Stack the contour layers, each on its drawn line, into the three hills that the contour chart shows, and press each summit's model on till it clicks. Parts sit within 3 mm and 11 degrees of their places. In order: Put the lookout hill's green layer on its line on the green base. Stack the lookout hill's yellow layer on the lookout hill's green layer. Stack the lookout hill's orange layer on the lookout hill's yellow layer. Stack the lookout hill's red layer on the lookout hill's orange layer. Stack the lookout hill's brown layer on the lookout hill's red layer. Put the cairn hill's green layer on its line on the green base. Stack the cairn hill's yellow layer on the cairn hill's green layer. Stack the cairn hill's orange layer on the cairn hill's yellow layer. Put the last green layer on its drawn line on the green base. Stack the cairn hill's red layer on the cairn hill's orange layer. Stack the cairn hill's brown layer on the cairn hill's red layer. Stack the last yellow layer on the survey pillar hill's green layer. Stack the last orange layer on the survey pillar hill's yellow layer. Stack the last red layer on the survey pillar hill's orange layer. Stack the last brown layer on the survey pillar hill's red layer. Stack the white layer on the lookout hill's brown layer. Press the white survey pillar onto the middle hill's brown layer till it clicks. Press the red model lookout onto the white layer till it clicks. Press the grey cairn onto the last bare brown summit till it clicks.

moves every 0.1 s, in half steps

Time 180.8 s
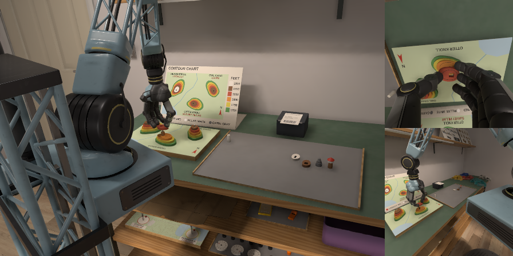C524 R458633565501600500418501557031t500474676i530521677m500529679r470521677e467473495

R504504496507502501500
R506506497506502500500
R501508499
R500512500
R500512500
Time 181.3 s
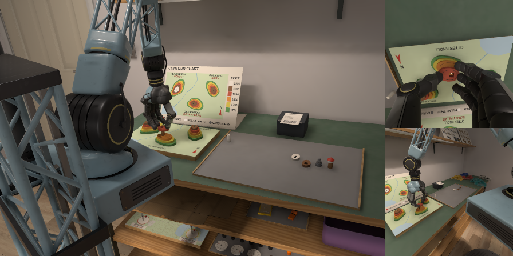C524 R459635565501600503418499558031t500474676i530521677m500529679r470521677e467473495

R500510500
R500510500
R500510500
R500512500
R499512499
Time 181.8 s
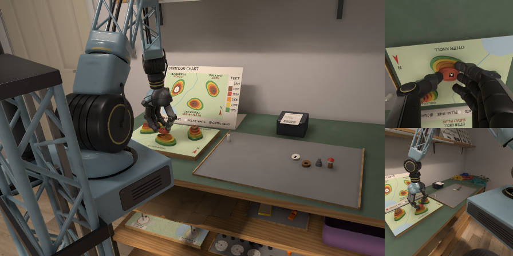C524 R459638565501600503418499558031t500474676i530521677m500529679r470521677e468474497

R500512497
R500510500
R500510500
R500510500
R500510500
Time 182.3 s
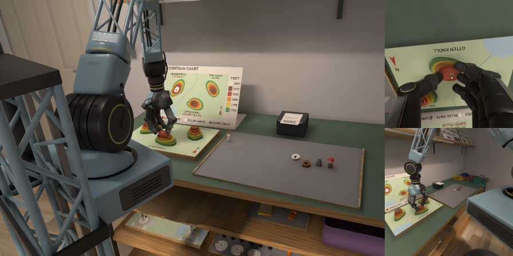C524 R458641565501600503418499558031t500475676i530521677m500530679r470521677e468476499

R501510499
R501510499
R501508499
R500504500
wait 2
Rt500506498m500492498
R500502500t500501499i500504500m500495498r500503500
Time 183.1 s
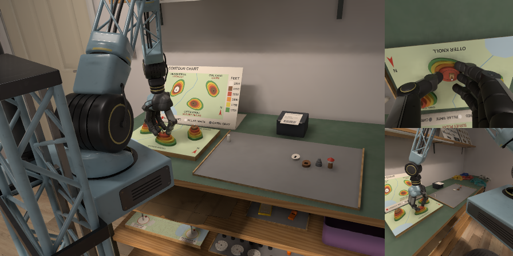C524 R459642565500600504418498558032t500475676i530521677m500530679r470521677e468477500

R500500500t500496500i500508501m500499499r500508501
R500498500t500493500i500509501m500501499r500509501
R501484499t500493501
R503466497500502500500t500495500r500504500
R510444495500510500500t500498500i500502500
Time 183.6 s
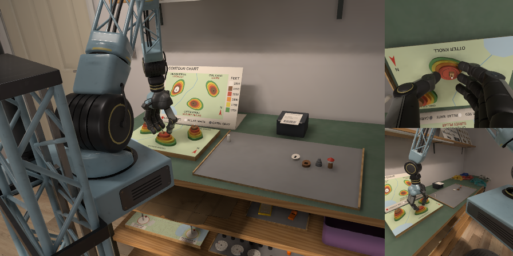C524 R459641565501600503419499558038t500469676i530529678m500530678r470529678e468475498

R518434492500522500500
R539450481500542500500
R561476472500564500500
R578494465499578501500
R585498461499582501500
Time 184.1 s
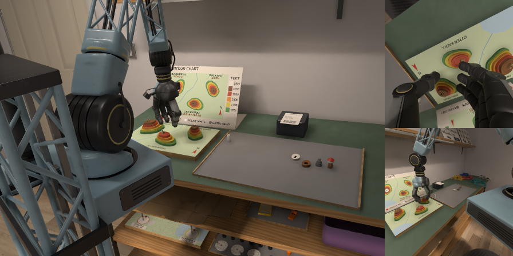C524 R470630560502600503450498586039t500467676i530530678m500530678r470530678e467468489

R587498458500584500500
R587500458499586499500
R587502458499586499500
R587500458499584499500
R587500458500584500500
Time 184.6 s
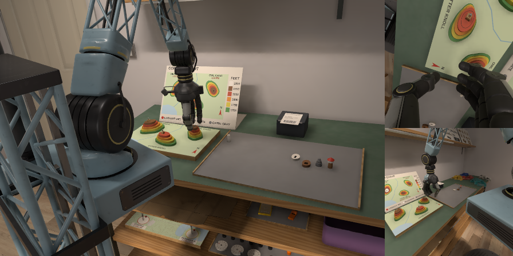C524 R492630549503600501522499597039t500467676i530530678m500530678r470530678e468466486

R589498459500584500500
R589500459499584501500
R589500459499584501500
R589502456500586500500e510508509
R589500459500584500500e509510511
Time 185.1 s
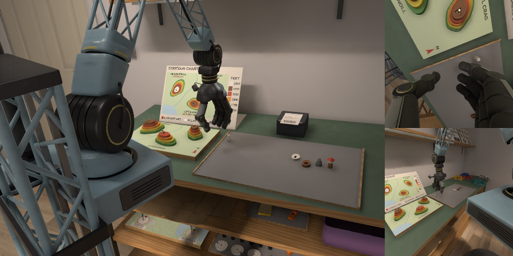C524 R515630539501600499583500556039t500467676i530531678m500530678r470530678e472467486

R587500461500584500500e515512511
R589500459500584500500e520514508
R589500456500584500500e522514509
R587500458500584500500e522516512
R589500459499584499500e525518514
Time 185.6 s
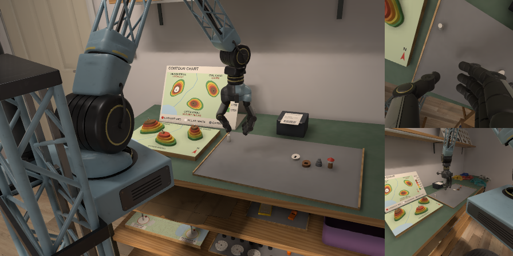C524 R537630529499600499599501485039t500467676i530531678m500530678r470530678e478471488

R590502458500584497500e525522514
R589500459501584499500e525524517
R587500458501586499500e526526519
R587500458500586500500
R587502458499584499500
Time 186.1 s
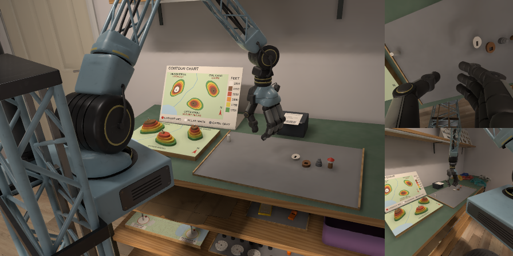C524 R559630518499600500561501421039t500467676i530531678m500530678r470530678e485477492

R587500458500584497500
R587502461500584497500
R587512458501584499500
R587530458500584500500
R582548461499582499500
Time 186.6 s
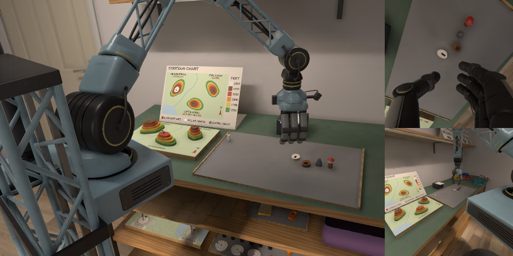C524 R582632508499600501491501400039t500467676i530531678m500530678r470530678e495488499

R574560467500576497500
R554552474500558497500
R536536481500538497500
R517516491500518497500
R504506498501506499500
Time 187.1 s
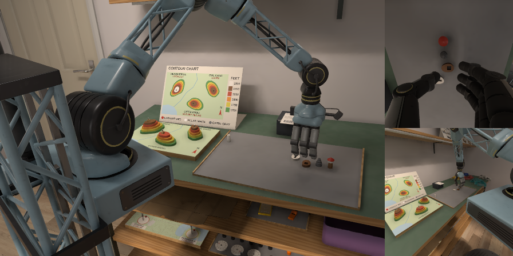C524 R594643502500600500448500414039t500467676i530531678m500530678r470530678e504502504

hold
hold
hold
hold
R500512500t500502500i500498500m500499500r500498500
R500526500t500505500i500495500m500495500r500495500
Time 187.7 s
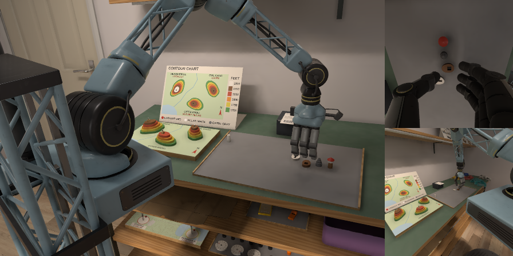C524 R594644502501600501448501414039t500468676i530530678m500530678r470530678e505502504

R500538500i500495500
R500542500t500504500i500496500m500495500r500496500
R500536500m500499500r500499500
R500526500m500499500r500499500
R500516500t500502500i500499500r500499500
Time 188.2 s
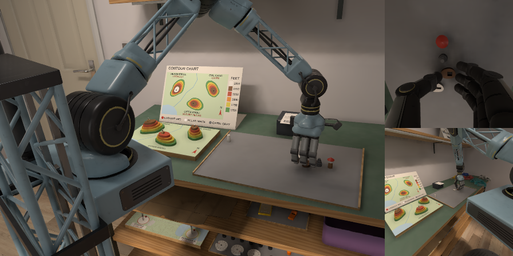C524 R594653502500600501448501414029t500473676i530525678m500525678r470525678e508507505

R499510499t500504499i500497500m500498500r500497500
R500506500t500501500i500499500m500499500r500499500
hold
R500500500t500498501i500501500
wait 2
Rt500503500i500496500m500497500r500497500
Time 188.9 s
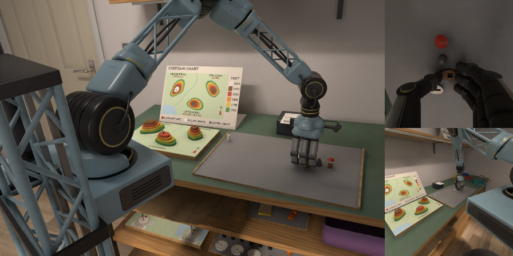C524 R594654502501600501448501414027t500474676i530524678m500524678r470524678e508507505

Rt500505500i500495500m500496500r500495500
R500502500i500495500m500496500
Rt500505500i500495500m500501500r500495500
Rt500506500i500495500r500495500
Ri500495500r500495500
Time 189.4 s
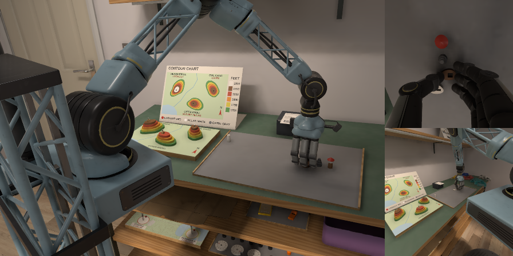C524 R594654502501600501448501414022t500478676i530517678m500524678r470518678e508507505

Rt500506500i500495500r500495500
Rt500501500i500499500m500499500r500499500
Rt500503498i500498499m500497499r500499499
R499502499t500506498i500497499m500495499r500497499
Rt500508497i500496499m500494499
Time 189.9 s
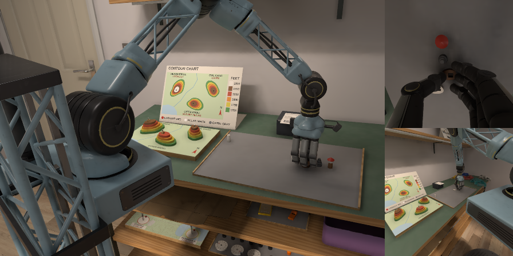C524 R594654502501600501448501414017t500482675i530513678m500523678r470514677e508507505

Ri500497499
R500504500
hold
hold
R497486500500498500500
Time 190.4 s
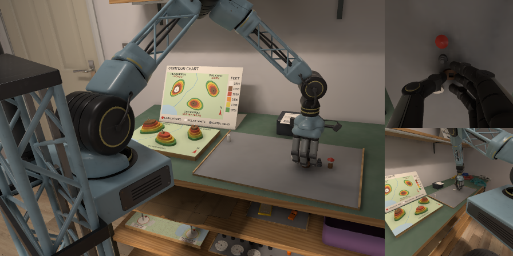C524 R594654502500600501448501414016t500484675i530510677m500523678r470511677e508507505

R493466502500494500500
R479432508500478500500
R461410516500458500500
R438398530500434500500
R420408538499420501500
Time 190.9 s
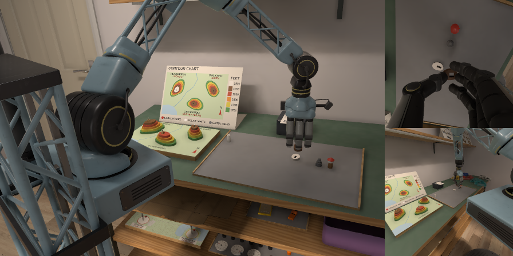C524 R585635506501600501480501402016t500485675i530510677m500525679r470511677e499493500

R411436544499414501500
R408466544499412501500
R408488544499412501500
R410496542499412501500
R408498544499412501500
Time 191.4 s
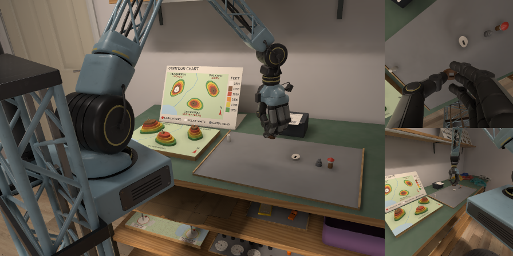C524 R562628517501600500554500416016t500485675i530510677m500525679r470511677e486477492

R407498542499412501500
R407498542499414501500
R410500542501414501500
R410500542501414501500
R408500541500414503500
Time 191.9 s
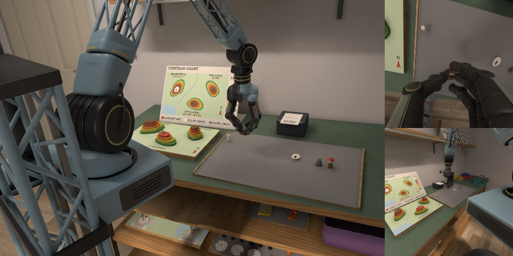C524 R539628528501600500597499478016t500485675i530510677m500525679r470511677e479470487

R408498544500412500500
R407500542500412500500
R408500544500414500500
R408500541500414503500
R410500542501414501500
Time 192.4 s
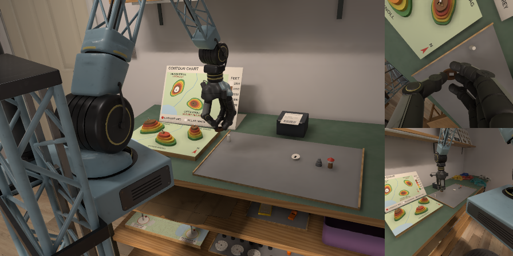C524 R515628539501600500585499552016t500485675i530510677m500525679r470511677e473466484

R410498542501414501500
R408498541500414500500
R407500542500414500500e482498505
R410500542501414501500e485500508
R410500542500414503500e490502507
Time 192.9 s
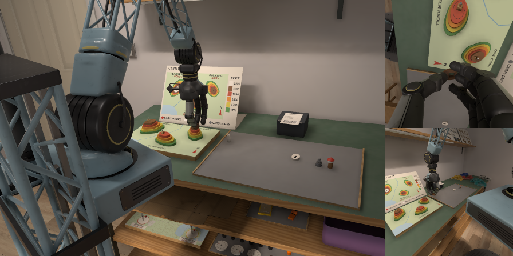C524 R492628549501600501526499597016t500485675i530510677m500525679r470511677e469465484

R410500542500412503500e495506509
R410500542500412500500e495508512
R410498542501414501500
R410500542501414501500
R417512540501416501500
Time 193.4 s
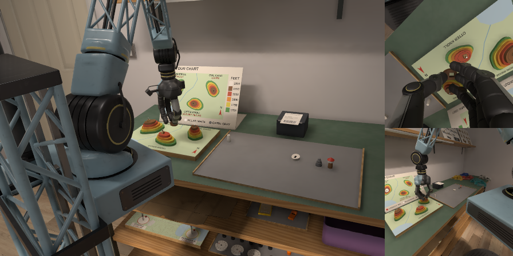C524 R469628560500600501451499587016t500485675i530510677m500525679r470511677e467467488

R424524536500422500500
R443528527500442500500
R463526517500462503500
R483516506501482501500
R496506502501494501500
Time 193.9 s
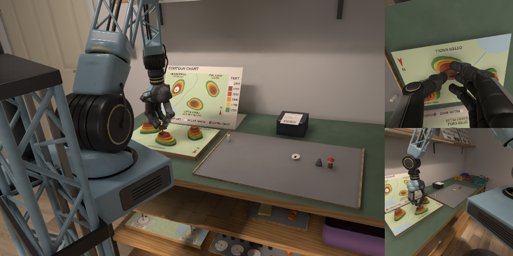C524 R458634565499600501421499562016t500485675i530510677m500525679r470511677e468473495

hold
hold
R501500499500500500500
R501502499
R503502500499502501500
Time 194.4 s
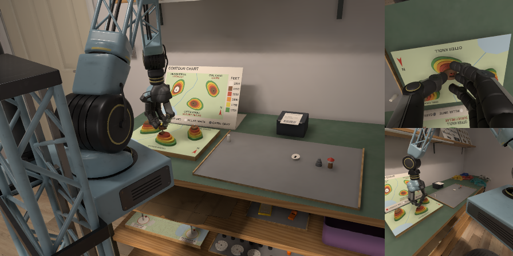C524 R458634565499600501421499562016t500485675i530510677m500525679r470511677e468473495

R506504500497502503500
R504508501
R500510500
R499510499
R499510499
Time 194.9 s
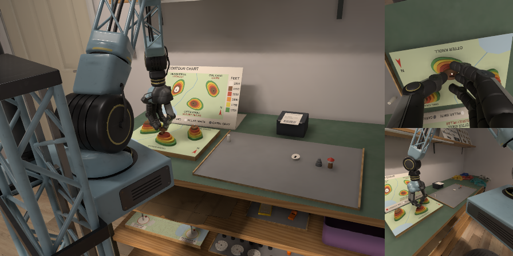C524 R459636565498600500422498562016t500485675i530510677m500525679r470511677e470474496

R501510499
R500510500
R500510500
R500510500
R500510500
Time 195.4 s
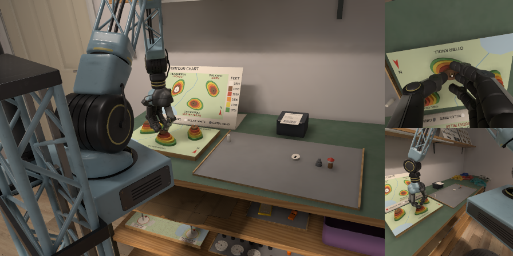C524 R459639565498600500422498562016t500485675i530510677m500525679r470511677e470476498

R501510499
R501510499
R501508499
hold
hold
Rt500503499i500501500m500494498r500501500
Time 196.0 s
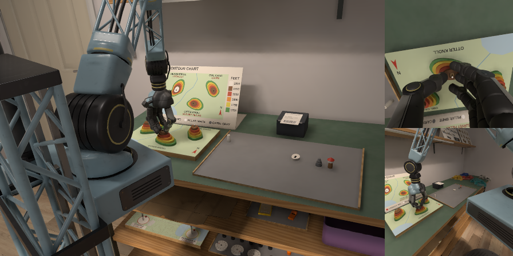C524 R459640565497600500422498562016t500485675i530510677m500525679r470511677e470477499

R500502500t500496500i500508501m500497499r500507501
R500500500t500487501i500515501m500501499r500514501
R501496499t500485501i500516501m500503499r500515501
R501484499m500504500
R504468498
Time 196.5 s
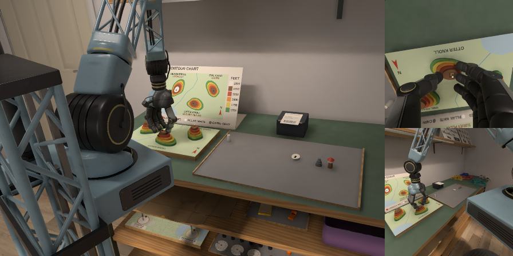C524 R459639565498600500422498563031t500473676i530526678m500527678r470526678e470476498

R521452492500494500500m500501500
R543448483500488500500r500501500
R578464468500480500500
R606484459500472500500
R627498450500468500500
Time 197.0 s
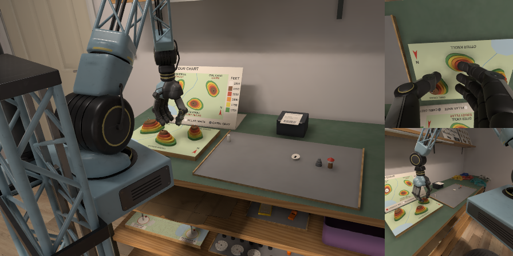C524 R473630559498600500414498551034t500470676i530528678m500528678r470528678e478470487

R634500449500468500500
R635500447499466499500
R634500446499466499500
R634500446501468499500
R634500446501468499500
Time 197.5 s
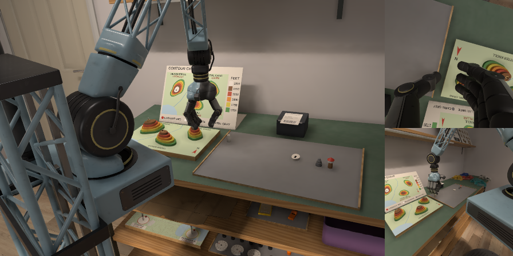C524 R507630546499600500403499524034t500470676i530528678m500528678r470528678e497471474

R635500447500468497500
R635502447500468497500
R634502446500468500500
R635500447501466499500
R635500447501466499500
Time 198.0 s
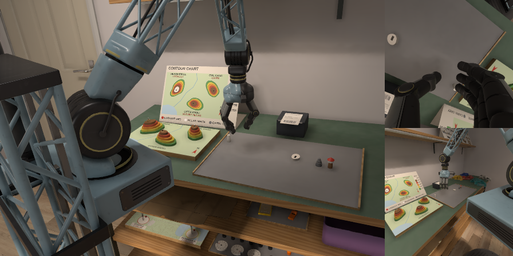C524 R541630533499600500400499495034t500470676i530528678m500528678r470528678e515476459

R635502447501468499500
R635514445501468499500
R634530446500468497500
R625548449500468497500
R613560457501470499500
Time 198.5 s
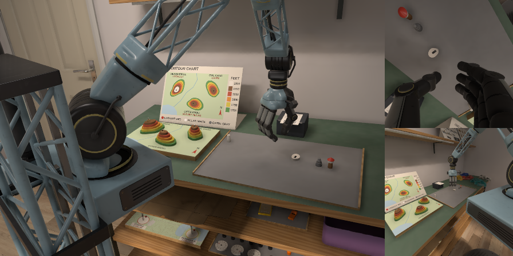C524 R575635520500600500406500467034t500470676i530528678m500528678r470528678e533487445

R584554468501478499500
R553536481501486499500
R522516493500492497500
hold
hold
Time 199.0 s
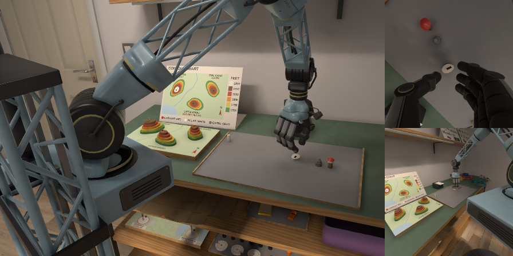C524 R588643515500600501411500455034t500470676i530528678m500528678r470528678e542496442

hold
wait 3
R499500501
hold
hold
hold
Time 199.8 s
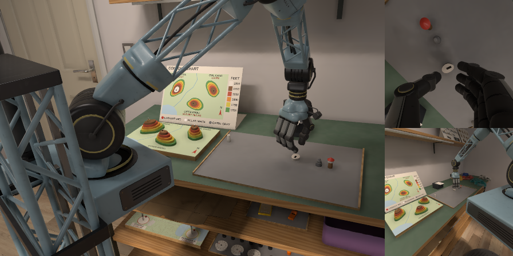C524 R587643515501600501410501456034t500470676i530528678m500528678r470528678e541496442

R500512500t500503500i500497500m500497500r500496500
R500526500t500501500i500499500m500499500r500499500
R500540500t500504499i500498500m500498500r500497499
R500542500t500502500i500498500m500498500r500498500
R500534500i500499500m500499500r500499500
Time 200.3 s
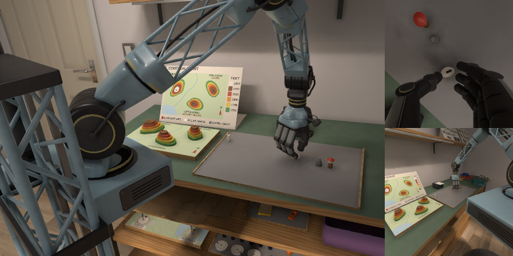C524 R587651515500600500410501456029t500473675i530525678m500525678r470525678e544500444

R500526500t500504500i500498500m500498500r500498500
R500516500t500501500r500499500
R500510500t500502500r500498500
R500504500t500499500r500499500
hold
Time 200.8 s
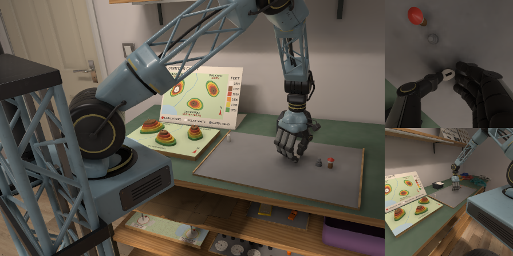C524 R587654515501600501410501456026t500475675i530524678m500524678r470523678e545502445

hold
Rt500503500i500497500m500497500r500497500
Rt500504500i500496500m500496500r500495500
Ri500496500m500496500
Rt500504500i500496500m500496500r500495500
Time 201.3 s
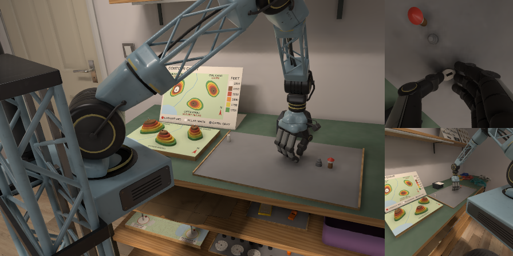C524 R587654515501600501410501456020t500477675i530520678m500521678r470519678e545502445

Rt500504500i500496500m500501500r500495500
R500502500t500504500i500496500r500495500
Rt500504500i500496500r500495500
Rt500504500i500496500r500495500
Ri500496500r500495500
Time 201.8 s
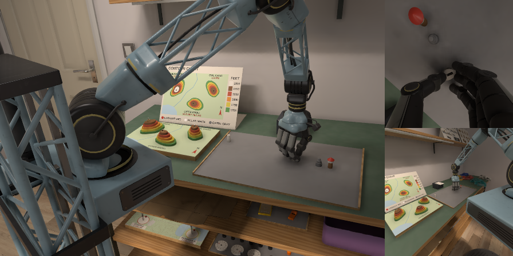C524 R587654515501600501410501456016t500482675i530514678m500522678r470512678e545502445

Rt500503501i500495500r500495500
Rt500498501i500495500r500496500
Ri500495500
Rt500500501i500499500r500499500
R500502500t500503499m500498499r500499499
Rt500506498i500499499m500497499r500498499
Rt500508497i500497498m500496499r500496498
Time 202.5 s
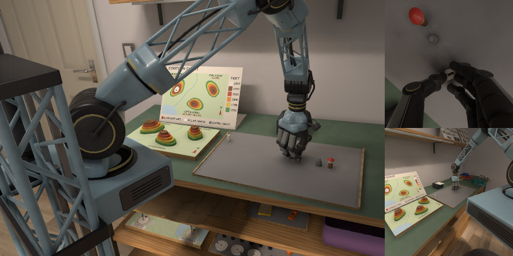C524 R587654515501600501410501456014t500484675i530508677m500522678r470506677e545502445

R499502499r500497499
hold
hold
R499484501
R492464503500502500500
R472430515500504500500
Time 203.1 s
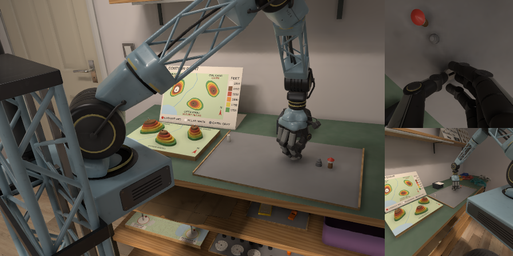C524 R587652515501600501410501456014t500486675i530507676m500524678r470504676e544500444

R447410528500506500500
R421400547500508500500
R399408557499510501500
R387434564499510501500
R384464565499510501500
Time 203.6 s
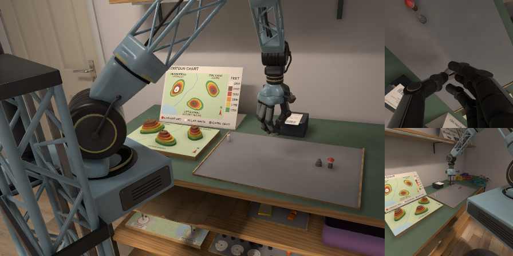C524 R567629526501600501407501463014t500487675i530507676m500524679r470504676e528483448

R384488565499512501500
R383498566499512501500
R383500566499510501500
R385500566501510501500
R384498565501510501500
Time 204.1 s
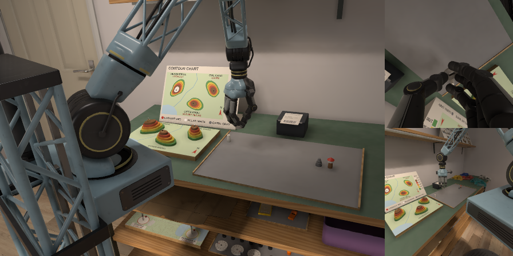C524 R537628543501600500404501472014t500487675i530507676m500524679r470504676e516478463

R384498565500512500500
R383498566499510501500
R384500565499510501500
R385500563501510501500
R384498565501512501500
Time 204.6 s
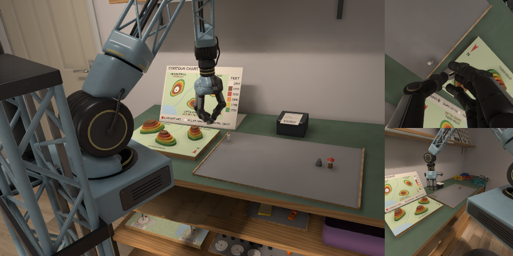C524 R508628559500600500402500481014t500487675i530507676m500524679r470504676e503477478

R384498565500512500500
R385500566500510500500
R384500565501510501500
R384500565501510501500
R387498564501512501500
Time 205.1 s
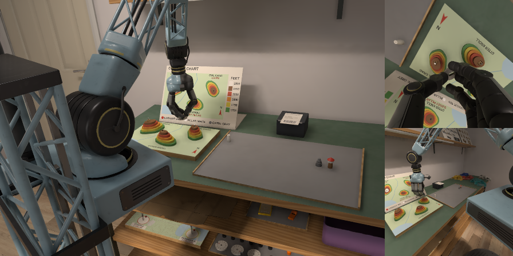C524 R478628575500600500400500491014t500487675i530507676m500524679r470504676e489479492

R384500565500510500500
R385500563500510500500
R385500563500510500500
R394502560501512501500
R403506555501510501500
